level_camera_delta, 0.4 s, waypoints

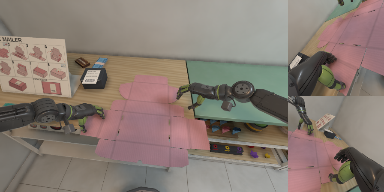R 187 480 393, -39 92 8, -70 -35 63, 53, tips 15 14 124, 21 81 125, 4 82 125, -13 83 122, -27 84 109. L -235 553 325, 3 100 0, -67 2 -74, 83, tips 16 1 125, 21 -96 125, 4 -96 125, -12 -96 122, -27 -96 107. Base. Head 7 48. Camera 569, 0 75 67, 100 0 0

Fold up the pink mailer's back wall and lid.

R510479523492528484499t500500500i500499500m500499500r500499500l500499500 L500516497500500500501t500500500i500500500m501500501r500500500l500499500 B500500500
